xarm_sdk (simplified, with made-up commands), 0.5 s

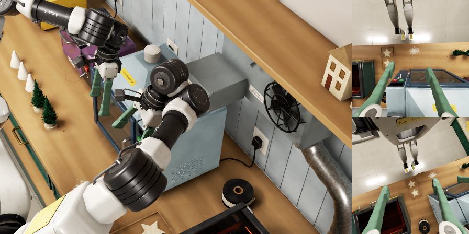R 441 -147 528, -41 16 -90, 19 98 8, 124. L 497 133 427, -22 -5 -97, 18 98 -9, 91. Camera -34 -1066 1650, 40 59 -70, 85 -53 4
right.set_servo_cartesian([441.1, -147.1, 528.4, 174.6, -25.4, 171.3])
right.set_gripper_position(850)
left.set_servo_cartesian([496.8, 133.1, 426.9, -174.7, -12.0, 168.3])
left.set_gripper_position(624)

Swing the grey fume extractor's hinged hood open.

right.set_servo_cartesian([576.3, -127.1, 460.5, 171.6, -45.1, 142.7])
left.set_servo_cartesian([519.8, 94.3, 395.0, -171.0, 14.8, 138.6])
left.set_gripper_position(286)
